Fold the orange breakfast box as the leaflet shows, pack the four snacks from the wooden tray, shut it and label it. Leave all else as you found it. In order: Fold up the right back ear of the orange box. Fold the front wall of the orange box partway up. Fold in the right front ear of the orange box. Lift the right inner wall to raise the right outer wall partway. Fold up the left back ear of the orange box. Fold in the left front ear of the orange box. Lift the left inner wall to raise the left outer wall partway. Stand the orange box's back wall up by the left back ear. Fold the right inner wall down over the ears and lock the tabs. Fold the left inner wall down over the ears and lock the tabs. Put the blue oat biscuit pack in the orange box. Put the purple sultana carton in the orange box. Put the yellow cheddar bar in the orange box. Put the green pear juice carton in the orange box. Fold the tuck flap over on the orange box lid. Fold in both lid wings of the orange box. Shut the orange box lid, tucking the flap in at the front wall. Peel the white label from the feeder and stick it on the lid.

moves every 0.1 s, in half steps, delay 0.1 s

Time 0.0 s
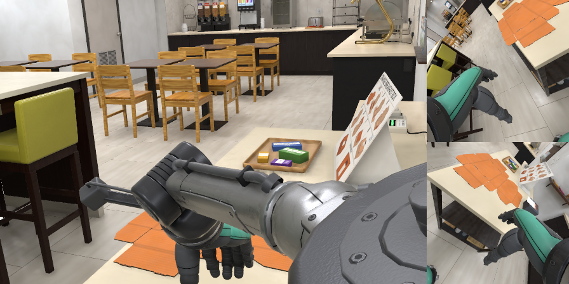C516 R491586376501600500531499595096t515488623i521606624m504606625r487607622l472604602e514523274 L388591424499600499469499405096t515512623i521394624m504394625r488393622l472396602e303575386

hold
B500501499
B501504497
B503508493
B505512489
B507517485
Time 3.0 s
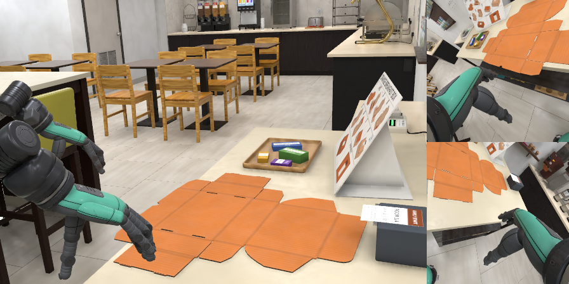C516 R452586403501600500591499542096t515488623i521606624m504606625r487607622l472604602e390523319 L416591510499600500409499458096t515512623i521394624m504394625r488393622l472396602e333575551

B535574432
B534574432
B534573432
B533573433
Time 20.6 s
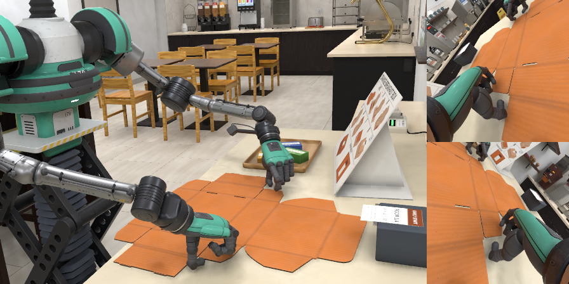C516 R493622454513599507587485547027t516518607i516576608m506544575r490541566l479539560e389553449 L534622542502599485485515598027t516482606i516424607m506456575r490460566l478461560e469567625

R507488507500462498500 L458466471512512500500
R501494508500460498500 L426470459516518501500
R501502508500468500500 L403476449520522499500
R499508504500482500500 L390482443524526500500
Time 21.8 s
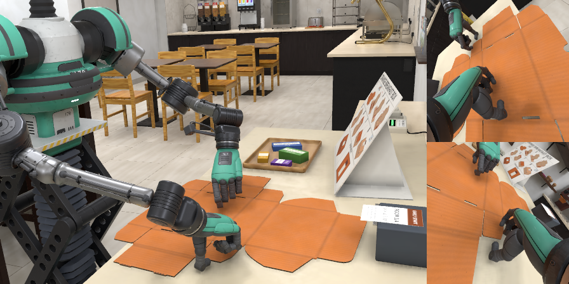C516 R494622455511599510571484569027t516518606i516576608m506544575r490541566l479539560e398554454 L498623523502599514516486598027t516482606i516424607m506456575r490460566l478461560e470567616

L500524500
L501522504i499498502
L501520504
Li499496504
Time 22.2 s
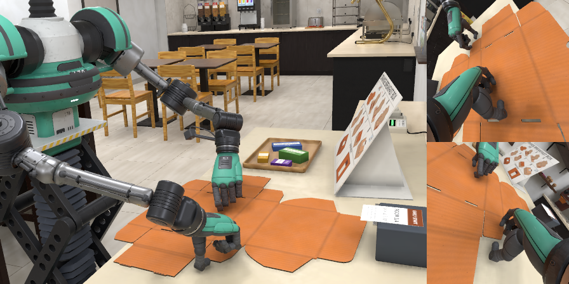C516 R494622455512599510571484569027t516518606i516576608m506544575r490541566l479539560e398554454 L498624522503599512516488598025t516482606i517427604m506456575r490460566l478461560e469568616

Li499495505
hold
R505504505 L501520506i498493506
R510502512 L501524506
R513502518 L501526506i498492506
R515502519 L501528506i498491507
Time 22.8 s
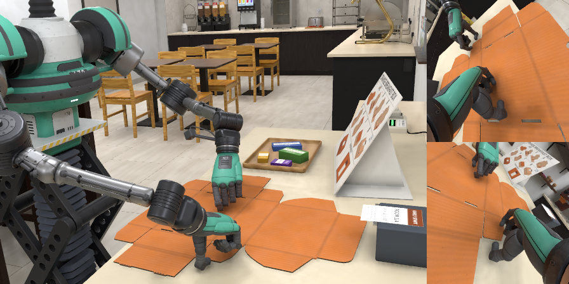C516 R495622457512599510571484569027t516518606i516576608m506544575r490541566l479539560e399555455 L498624522503599511516489598025t516482606i517428605m506456575r490460566l478461560e469568616

R514498514500498502500 Li498490507
R513494516499498504500 Li498489507
R513482518495500505500t501502499 Li498487507
R516464523492500509500t501504498e502474486 Li497486507
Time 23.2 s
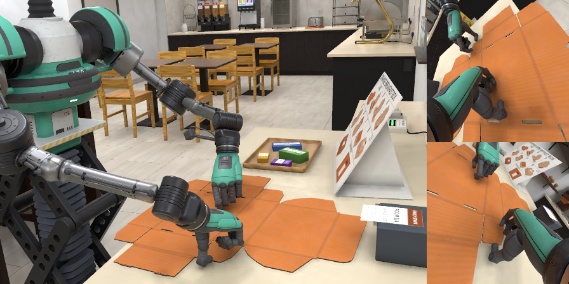C516 R496622458510599509571487569030t515515608i516576608m506544575r490541566l479539560e400554455 L498624522503599510516489598025t516482606i517429606m506456575r490460566l478461560e469568616

R519450530495500507500e507468485 Li497485507
R522448538t503505497 Li497484507
R525454545504500499500t504506497
R528464551509500493500t504506497 L499530506i497483506
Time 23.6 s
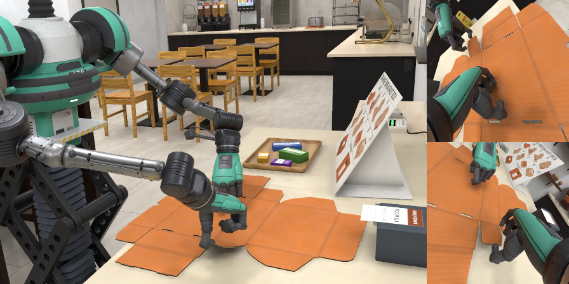C516 R498611462507600505571492570029t514516607i516576608m506544575r490541566l479539560e401548452 L498624522503599510516489598025t516482606i517428606m506456575r490460566l478461560e469568616

R531478556514500486500
R531494558519500483500 Li497483506
R531512558521500481500
R531526556519500485500t501497501 Li497484505
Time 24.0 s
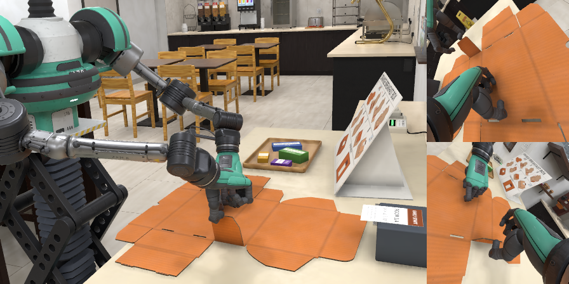C516 R504605473516598514569479569022t517523604i516576608m506544575r490541566l479539560e401551454 L498623523503599510516490598026t516482606i517426606m506456575r490460566l478461560e469568616

R533530556514502488500
R531536554505502497500t500497501 Li497483506
R529546547498500502500 Li497483506
R524552539495500505500t499498501
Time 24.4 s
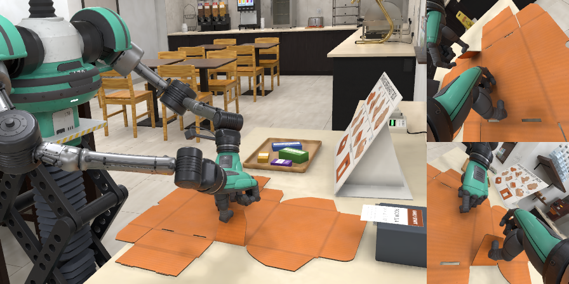C516 R509611485521596521568470567026t518519606i516576608m506544575r490541566l479539560e405556460 L498624523503599510516490598026t516482606i517426606m506456575r490460566l478461560e469568616

R518548525t499498501e526506527 Li497483506
R512536512497500504500t499499501
R505510497t499499500
R498482486497500504500
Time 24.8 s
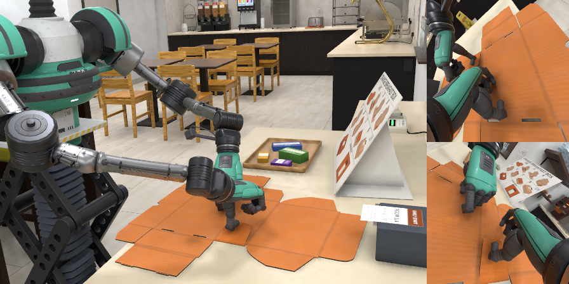C516 R512619489519597518569474568028t517517607i516576608m506544575r490541566l479539560e409557464 L498624523503599510516490598026t516482606i517426606m506456575r490460566l478461560e469568616

R489462468 Li497482506
R482450450t499500500
R468456438500502502500
R454468433t500501500
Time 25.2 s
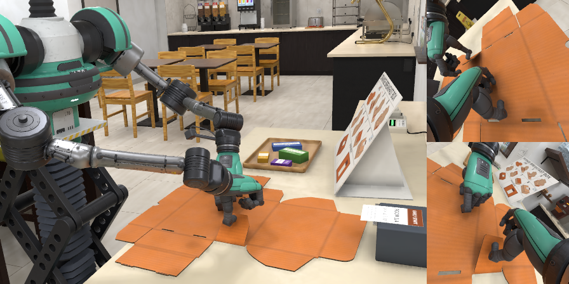C516 R509611483518597517569475568028t516517606i516576608m506544575r490541566l479539560e404553457 L498624523503599510517490598026t516482606i517426606m506456575r490460566l478461560e469568616

R434478446500504502500
R412480469500506502500e402480441
R396482501502510500500e386474442
R390490526504512499500e380476455
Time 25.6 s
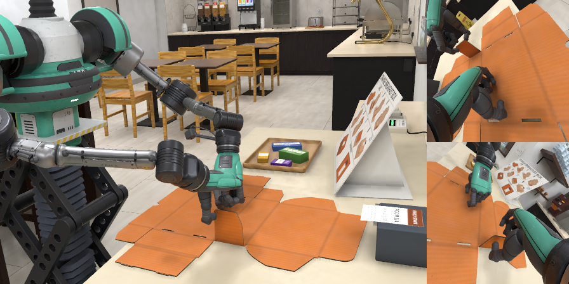C516 R494605475518597515572476565027t516518606i516576608m506544575r490541566l479539560e385549446 L498624523502599510517490598026t516482606i517426606m506456575r490460566l478461560e469568616

R396502553507514493500e389478471
R408516578510516489500 Li497481505
R422526590510516488500
R437528587510516488500
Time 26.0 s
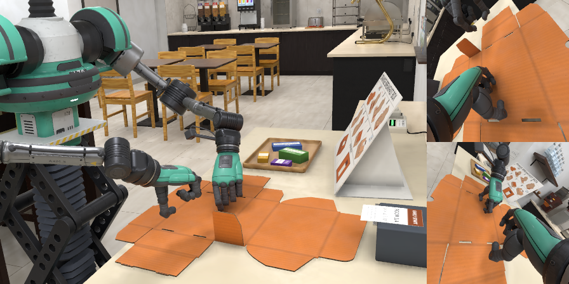C516 R473606487525595517577470556027t516518606i516576608m506544575r490541566l479539560e366546442 L498624523503599510516490598026t516482606i517426606m506456575r490460566l478461560e469568616

R448524578510514488500e454520510
R451524573510514489500e445546525
R452522569510514489500
R452522567508514489500e431566551 Li497482506
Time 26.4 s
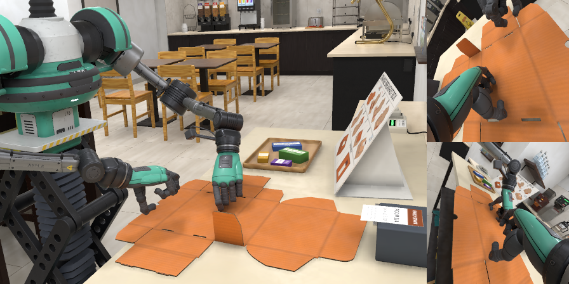C516 R462611503535592519579460547027t516518606i516576608m506544575r490541566l479539560e355553446 L498624523503599510517490598026t516482606i517425606m506456575r490460566l478461560e469568616

R452524567508514489500e424566564
R452524567508514489500
R458522554506512491500
R477516527503508494500
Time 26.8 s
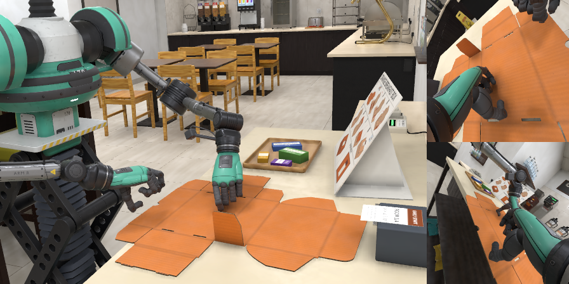C516 R452614518544587521579451537027t516518606i516576608m506544575r490541566l479539560e340565460 L498624523503599510517490598026t516482606i517425606m506456575r490460566l478461560e469568616

R495508505
Li497483506
hold
hold
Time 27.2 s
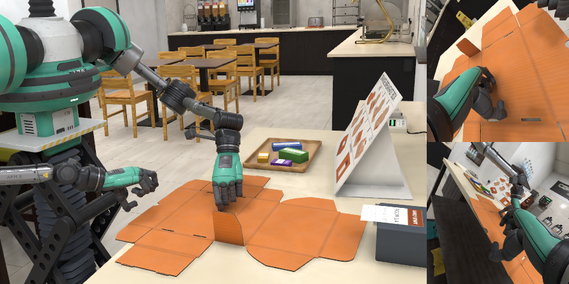C516 R450616520546586521579450535027t516518606i516576608m506544575r490541566l479539560e337567463 L498624523503599510516490598026t516482606i517425606m506456575r490460566l478461560e469568616

hold
Li497483506
R505504493
hold
R505502495
hold
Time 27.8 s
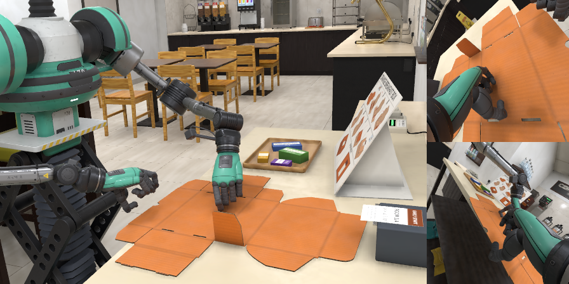C516 R450616520546586521579450535027t516518606i516576608m506544575r490541566l479539560e338567463 L498624523503599510516490598026t516482606i517425606m506456575r490460566l478461560e469568616

hold
R505520497500498500500
R507538495
R514544490500498500500 Li497484506
R520534487500498502500
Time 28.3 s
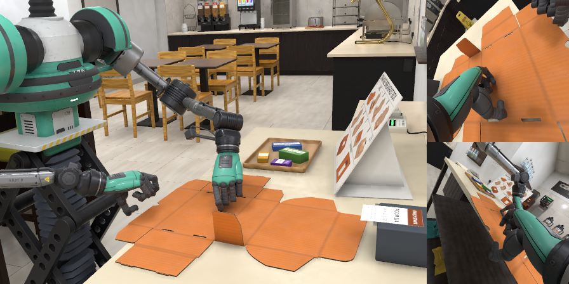C516 R451621519546586521578450536027t516518606i516576608m506544575r490541566l479539560e339568463 L498624523503599510516490598026t516482606i517425606m506456575r490460566l478461560e469568616

R531516483
R536498480499498504500
R534474481499500506500
R531454483497500508500
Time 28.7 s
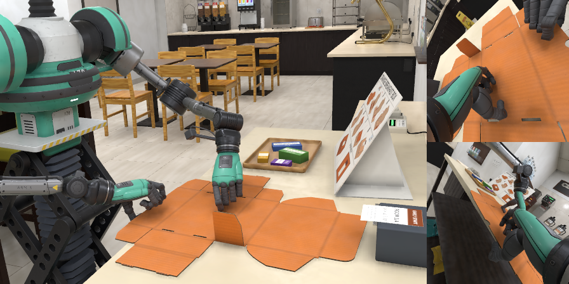C516 R456623516544587521579451537027t517518607i516576608m506544575r490541566l479539560e346567459 L498624523503599510516490598027t516482606i517425606m506456575r490460566l478461560e469568616

R533440485496500510500
R541438483494498511500
R554446479494498513500
R563460474494498513500t497503498 Li498486506
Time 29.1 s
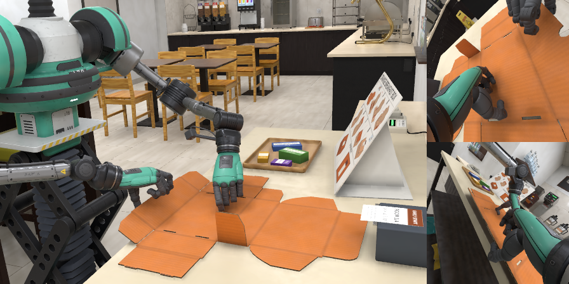C516 R462612513538591518582458539029t518516607i516576608m506544575r490541566l479539560e354563453 L499624523503599510516490598027t516482606i516424606m506456575r490460566l478461560e469568616

R568476471494498513500
R566492469494500511500 Li498487507
R560504472496500510500t497502499 Li498488507
R548510478496500510500
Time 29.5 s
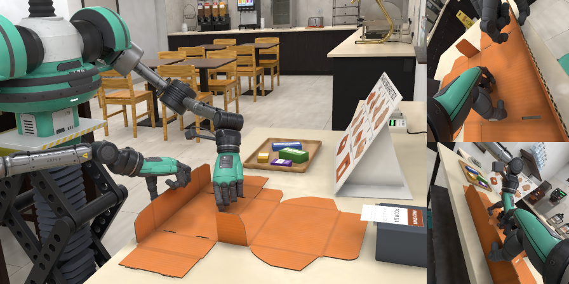C516 R473609508531594514585466540028t518517607i516576608m506544575r490541566l479539560e367561450 L499624522503599510516490598027t516482606i516424606m506456575r490460566l478461560e469568616

R526508488496498510500t496502499
R500502500494500509500t496502499 Li498489506
R469500515494500509500 Li498489507
R447500526494500509500
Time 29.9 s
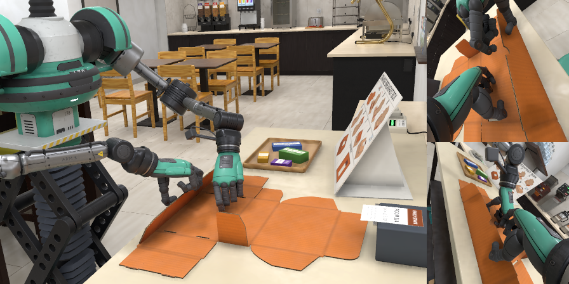C516 R476609507525596511587473541026t515519606i516576608m506544575r490541566l479539560e370561451 L499624522503599510516490598027t516482606i516424606m506456575r490460566l478461560e469568616

R438508528497500508500
R445514527t500499500
R465512516
Rt502499501 Li498489506
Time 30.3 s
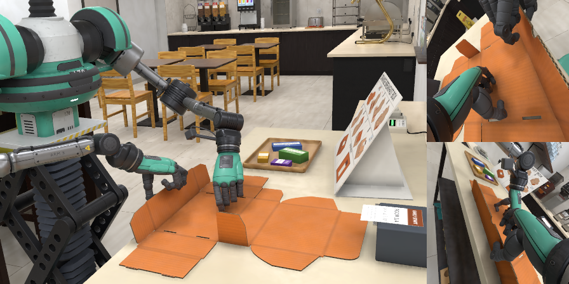C516 R464611512521597509588477541026t514519606i516576608m506544575r490541566l479539560e363562451 L499623522503599510516490598027t516482606i516425606m506456575r490460566l478461560e469568616

R500502500
hold
Rt501499500
hold
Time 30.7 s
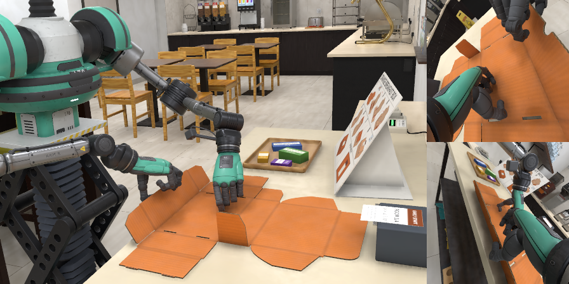C516 R463611513521597509588477542026t516518606i516576608m506544575r490541566l479539560e363562451 L499623522503599510516490598027t516482606i516425606m506456575r490460566l478461560e469568616

hold
hold
hold
R492508472499502504500
R481514446499504506500
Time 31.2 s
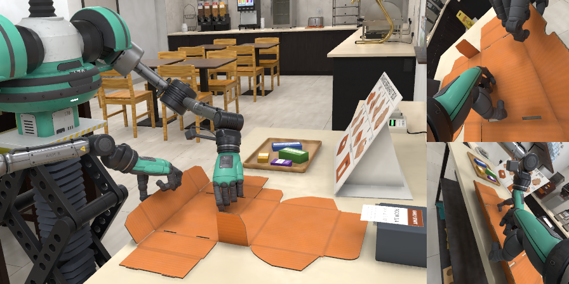C516 R463611513521597509588477542027t516518606i516576608m506544575r490541566l479539560e362561450 L499623522503599510516490598027t516482606i516425606m506456575r490460566l478461560e469568616

R470520424497506506500
R467522417497508508500
R468522413497508508500
R472518416499506508500 Li498490506
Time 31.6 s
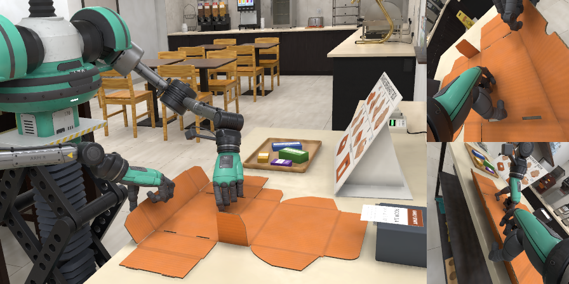C516 R456615498517598507591482538027t516518606i516576608m506544575r490541566l479539560e354551446 L499623522503599510516490598027t516482606i516425606m506456575r490460566l478461560e469568616

R486508427499498506500
R506496440499490506500
R533480461497478504500
R552470482498468502500 Li498490507
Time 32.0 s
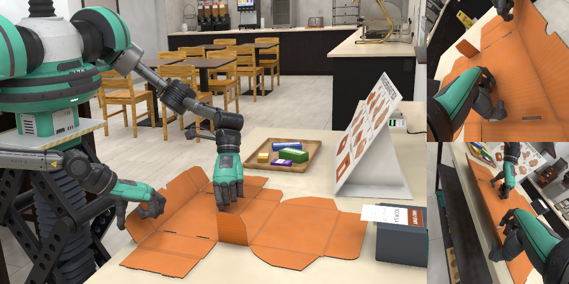C516 R454615484513599506590486540027t517518606i516576608m506544575r490541566l479539560e354544442 L499623522503599510516490598027t516482606i516425606m506456575r490460566l478461560e469568616

R559466508500458500500
R558468528502454500500t499501500
R547474548502452500500
R534480561500456500500
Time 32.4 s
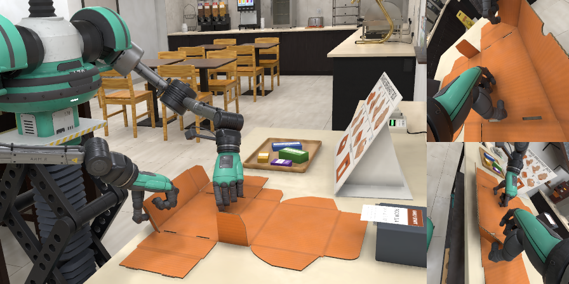C516 R465609487511599509576486564028t516517607i516576608m506544575r490541566l479539560e367549443 L499623522503599510516490598026t516482606i516425607m506456575r490460566l478461560e469568616

R515490567500460500500
R502498569500466500500
R489508567500474500500t500501499 Li498488506
R482514560500480500500
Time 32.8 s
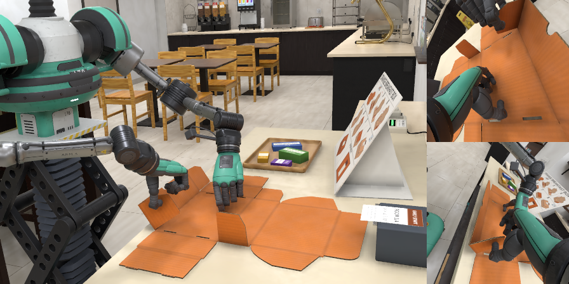C516 R467607500508599512556486582027t516518607i516576608m506544575r490541566l479539560e375553446 L499623522503599510516490598026t516482606i516425607m506456575r490460566l478461560e469568616

R478520549500486500500
R480522535500492500500
R489514516t501500500
R500502500
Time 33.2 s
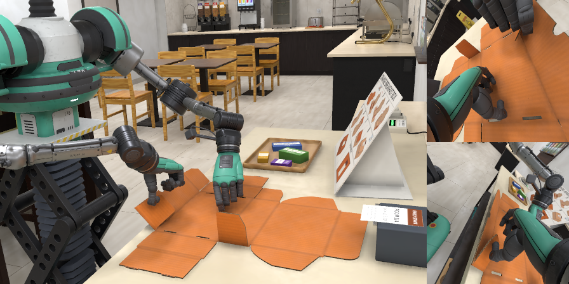C516 R463611510507599512549486586026t515518606i516576608m506544575r490541566l479539560e376556447 L499623522503599510516490598027t516482606i516425607m506456575r490460566l478461560e469568616

R513484474502506500500 Li498488506
R521470449500510502500
R518468428500514502500e483470481
R510478417500516500500e473468479
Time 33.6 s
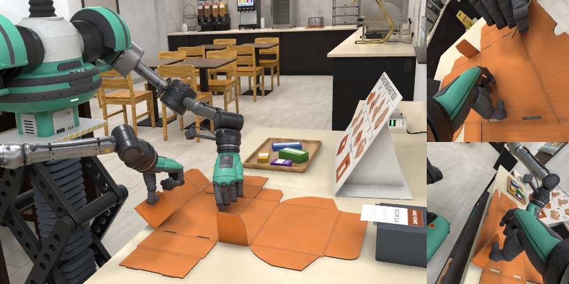C516 R465607504507599511553486584027t516518606i516576608m506544575r490541566l479539560e374552445 L499623522503599510516490598027t516482606i516425607m506456575r490460566l478461560e469568616

R509488408504520501500
R514498403506520503500
R522508394506510503500
R526516385506498503500
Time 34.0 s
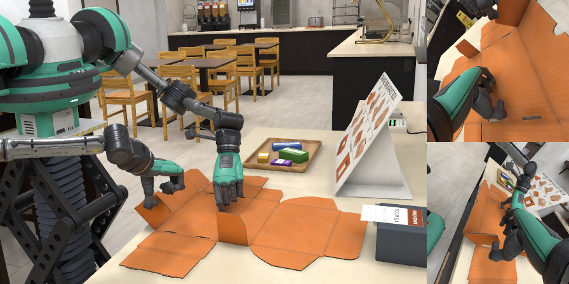C516 R466604486508599513563485576027t516518606i516576608m506544575r490541566l479539560e370549443 L499623522503599510516490598027t516482606i516425607m506456575r490460566l478461560e469568616

R515526377502492500500
R499536376498490498500
R487546382496492497500
R489550397496494497500
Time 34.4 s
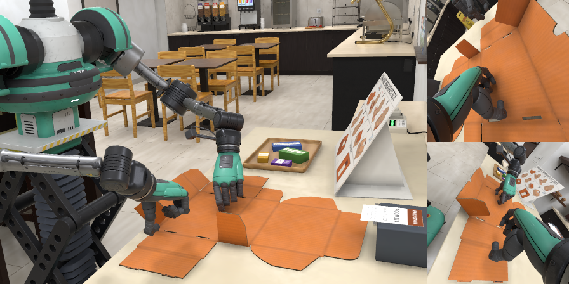C516 R467610461508599514559483579027t516518606i516576608m506544575r490541566l479539560e372551444 L499623522503599510516490598027t516482606i516425607m506456575r490460566l478461560e469568616

R492556428
R496558461498496500500e521512510
R500548486
R503532494
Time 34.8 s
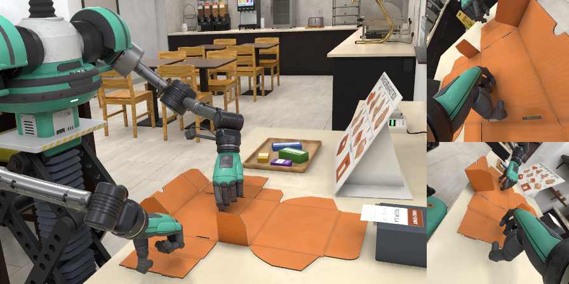C516 R465620449509599514556484581027t516518606i516576608m506544575r490541566l479539560e376553446 L499623522503599510516490598027t516482606i516425607m506456575r490460566l478461560e469568616

R502518498
hold
Rt500499501
Rt500499501
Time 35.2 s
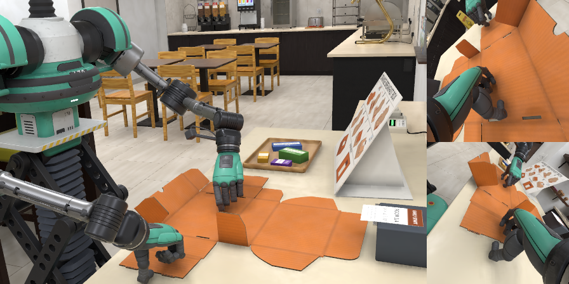C516 R465622448509599513556484581026t516519606i516576608m506544575r490541566l479539560e377554446 L499623522503599510516490598027t516482606i516424607m506456575r490460566l478461560e469568616

hold
R504506503t499498501
R507506507500502500500
R510506512
R511506516
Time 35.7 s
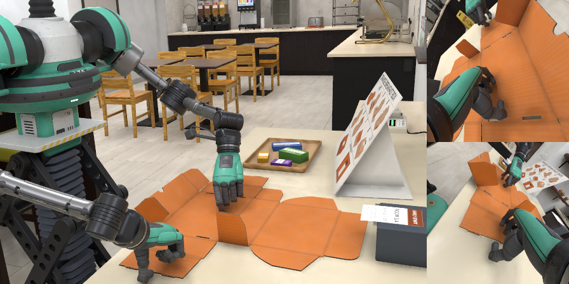C516 R466622449509599512557485581028t516517607i516576608m506544575r490541566l479539560e377554446 L499623522503599510516490598027t516482606i516424607m506456575r490460566l478461560e469568616

R510500516500500502500
R508494513497500504500
R510478514495500505500t501501500
R513460520493500507500t502502499
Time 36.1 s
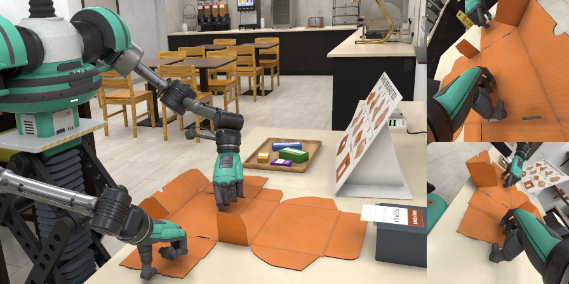C516 R467622451508599510557487581030t515515608i516576608m506544575r490541566l479539560e377553446 L499623522503599510516490598027t516482606i516425607m506456575r490460566l478461560e469568616

R516450527493500505500
R518450538t502505497
R518458536502500500500
R514470527506500499500t502506497
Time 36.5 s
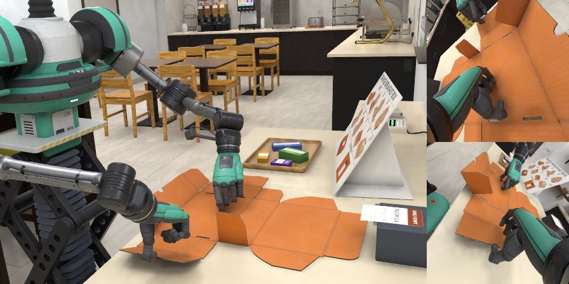C516 R469612454505600506558492581030t515514608i516576608m506544575r490541566l479539560e376549444 L499623522503599510516489598026t516482606i516425607m506456575r490460566l478461560e469568616

R503490505507500497500t502506498 Li498487506
R490508478507500497500t501504498
R482528461509500495500
R483546455511502494500t499498501
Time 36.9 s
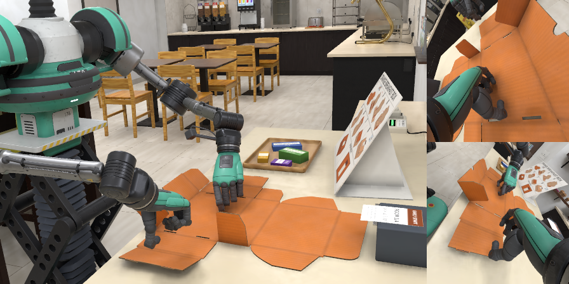C516 R468610454507599509557488581024t517521605i516576608m506544575r490541566l479539560e375550444 L499623522503599510516490598027t516482606i516424606m506456575r490460566l478461560e469568616

R489558470511500494500
R496558485509500493500t499497501e510520512
R505542505507500495500
R513524518
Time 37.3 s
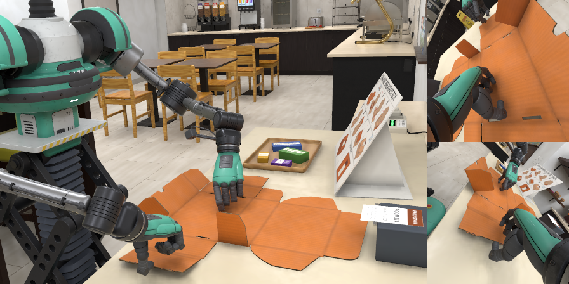C516 R466620449512598516557480580027t516518606i516576608m506544575r490541566l479539560e376554446 L499623522503599510516490598027t516482606i516424606m506456575r490460566l478461560e469568616

R515500531504500499500
R512480535507500497500
R509458532507500495500
R507440532507500495500
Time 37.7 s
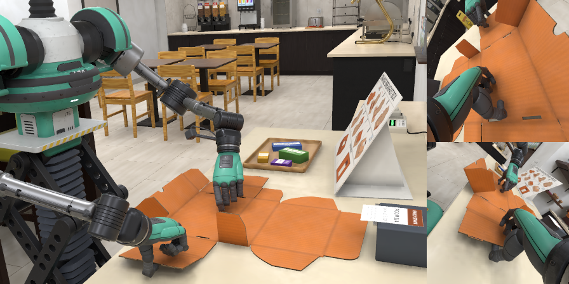C516 R468619455514597520556476579027t516518606i516576608m506544575r490541566l479539560e375555446 L499623522503599510516490598027t516482606i516424606m506456575r490460566l478461560e469568616

R510428534505500497500
R518426539
R525430547
R529436554
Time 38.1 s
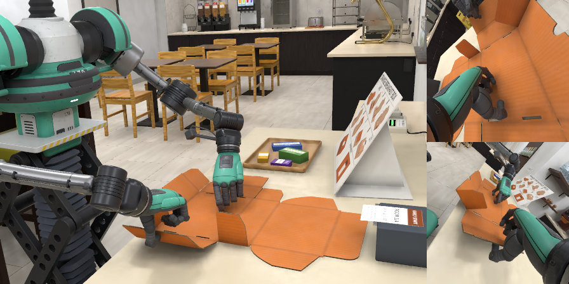C516 R470605463516596522555473579027t516517606i516576608m506544575r490541566l479539560e372551444 L499623522503599510516490598027t516482606i516425606m506456575r490460566l478461560e469568616

R532446560t501501500e517486495
R535456567e523490498
R536468573 Li499489506
R540478578
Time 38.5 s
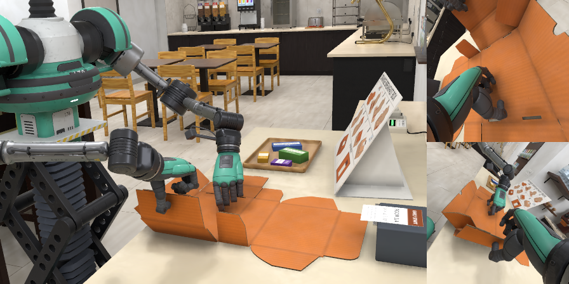C516 R476594476516596522556473579027t516518606i516576608m506544575r490541566l479539560e377549444 L499623522503599510516490598027t516482606i516425606m506456575r490460566l478461560e469568616

R538492575r500499499
R537504569
R524508540502502500500r500498499
R504504499502504500500
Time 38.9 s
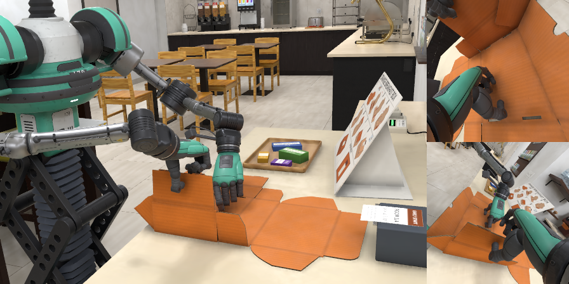C516 R483592490515596522555473579028t516517607i516576608m506544575r490541567l479539560e384551446 L499623522503599510516490598027t516482606i516425606m506456575r490460566l478461560e469568616

R483494455502508500500r500498498
R466484425500508500500t501502499
R457474418500508502500e443466476
R454464421497508504500r500500499
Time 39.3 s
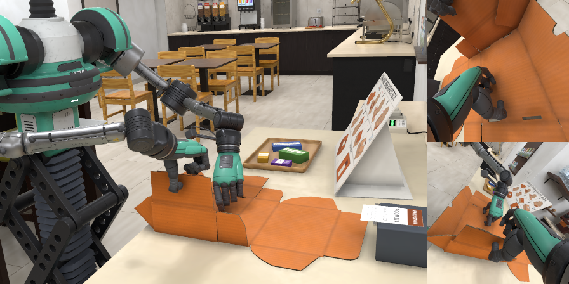C516 R478590481516596521558474577027t517518606i516576608m506544575r490539566l479539560e375547443 L499623522503599510516490598027t516482606i516425606m506456575r490460566l478461560e469568616

R465468443497506504500r500501500
R483484471t499499500
hold
hold
